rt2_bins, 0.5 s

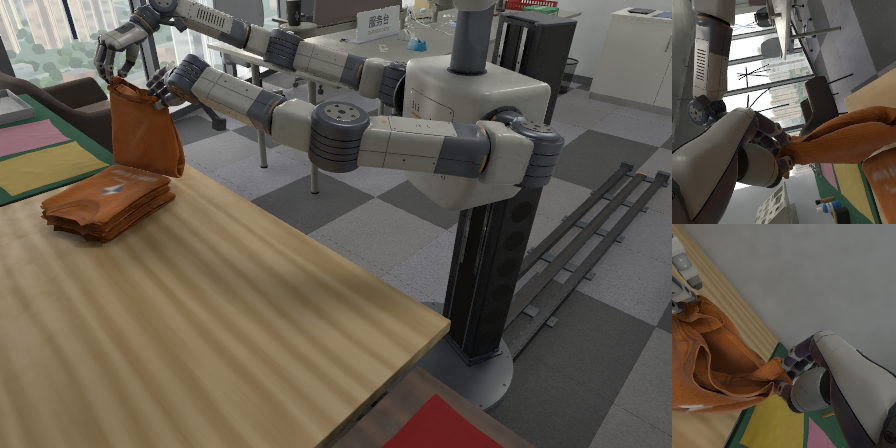R 722 -475 1062, 35 1 -94, 80 52 30, 1, tips 13 44 122, 21 60 125, 3 60 126, -13 54 122, -28 55 109. L 645 -329 1035, 68 -55 -49, 58 81 -11, 0, tips 17 -43 122, 25 -58 126, 3 -57 125, -12 -51 122, -28 -53 109. Base. Camera 683 783 1387, -33 -77 -55, -92 40 0

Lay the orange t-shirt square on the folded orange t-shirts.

0 141 138 122 127 124 128 255 128 128 128 128 128 128 128 128 128 128 128 128 128 128 128 136 135 123 127 133 132 255 128 128 128 128 128 128 128 128 128 128 128 128 128 128 128 128 128 128
